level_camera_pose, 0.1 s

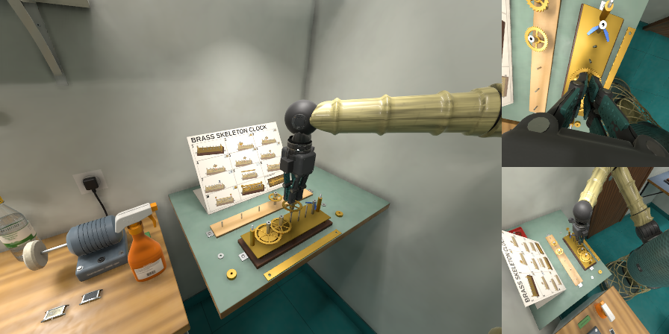R 128 346 486, 0 100 0, 53 0 -85, 6. Base. Camera 1350, 0 46 89, 100 0 0
R532586372500600500553500415006 B500500500

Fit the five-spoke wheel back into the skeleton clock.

R532588371500600500553500415000
